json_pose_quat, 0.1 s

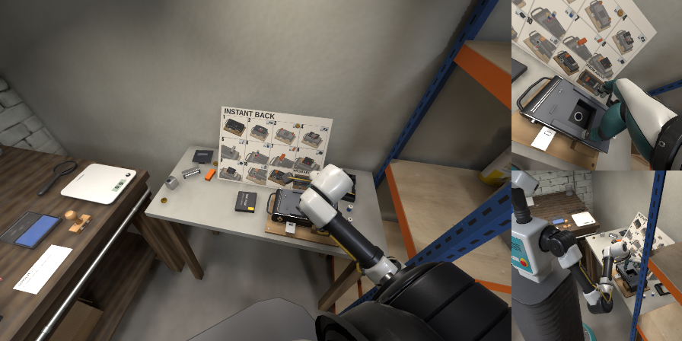R 369 -391 972, 1 -2 -100, 79 -61 2, 81, tips 15 -2 124, 24 92 125, 6 96 125, -10 41 66, -21 39 60. Base. Head -26 46. Camera 64 -40 1537, 63 -30 -72, -44 -90 0
{"arm": {"position": [0.369, -0.391, 0.972], "rotation": [0.009, 0.898, 0.439, 0.002], "gripper": 0.081, "thumb": [0.015, -0.002, 0.124], "index": [0.024, 0.092, 0.125], "middle": [0.006, 0.096, 0.125], "ring": [-0.010, 0.041, 0.066], "little": [-0.021, 0.039, 0.060]}, "base": [0.000, 0.000, 0.000], "head": [-0.450, 0.798]}

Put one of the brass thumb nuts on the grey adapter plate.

{"arm": {"position": [0.369, -0.391, 0.983], "gripper": 0.061, "thumb": [0.015, 0.011, 0.124], "index": [0.024, 0.080, 0.125], "middle": [0.006, 0.084, 0.125]}}
